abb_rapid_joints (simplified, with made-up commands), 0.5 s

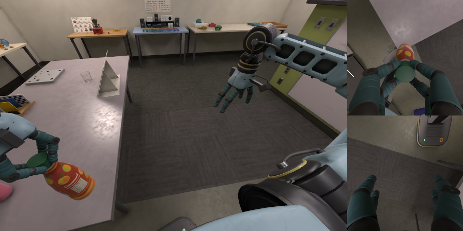R joints 12 103 4 112 -72 100 113, 374 -414 1115, 0 0 -100, 0 100 0, 112, tips 19 -66 131, 19 66 131, -19 66 131, -19 -66 131. L joints 109 55 -81 118 -68 106 26, 376 187 1147, -1 0 -100, 74 -67 -1, 16, tips 19 16 130, 19 -16 130, -19 -13 129, -19 12 130. Torso joints 722. Base. Camera 127 -36 1425, 64 -31 -71, -43 -90 0
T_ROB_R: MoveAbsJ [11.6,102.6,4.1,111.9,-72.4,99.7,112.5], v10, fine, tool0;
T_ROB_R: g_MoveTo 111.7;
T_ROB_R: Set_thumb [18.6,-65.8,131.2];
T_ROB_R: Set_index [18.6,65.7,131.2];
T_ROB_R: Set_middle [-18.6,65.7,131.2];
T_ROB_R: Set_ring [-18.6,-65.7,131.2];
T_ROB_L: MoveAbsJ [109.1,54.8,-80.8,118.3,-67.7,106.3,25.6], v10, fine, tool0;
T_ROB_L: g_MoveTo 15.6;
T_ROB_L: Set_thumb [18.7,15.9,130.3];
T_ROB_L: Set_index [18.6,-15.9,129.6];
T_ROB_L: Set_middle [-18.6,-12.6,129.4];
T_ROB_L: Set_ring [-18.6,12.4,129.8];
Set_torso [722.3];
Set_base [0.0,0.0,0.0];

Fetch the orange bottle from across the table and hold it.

T_ROB_R: MoveAbsJ [12.3,102.3,3.6,112.1,-72.5,100.0,112.7], v20, fine, tool0;
T_ROB_L: MoveAbsJ [109.3,54.8,-80.6,118.4,-67.4,106.5,25.7], v20, fine, tool0;
T_ROB_L: g_MoveTo 0.4;
T_ROB_L: Set_thumb [17.2,-8.9,117.3];
T_ROB_L: Set_index [22.6,21.0,102.7];
T_ROB_L: Set_middle [-13.6,14.4,113.4];
T_ROB_L: Set_ring [-13.6,-15.6,113.8];
Set_base [-7.3,2.9,-0.4];
